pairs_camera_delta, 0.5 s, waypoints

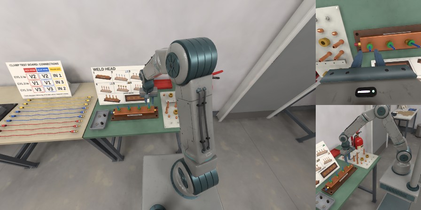R -59 -20 746, 0 65 76, -100 5 -4, 34. Base. Head -2 50. Camera 678, 0 -65 -76

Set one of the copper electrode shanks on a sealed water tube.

position x=+108 y=+9 z=+9 rotation rx=-0.1 ry=+0.0 rz=+0.1 grip=-4 | head pan=+0.1 tilt=+0.0
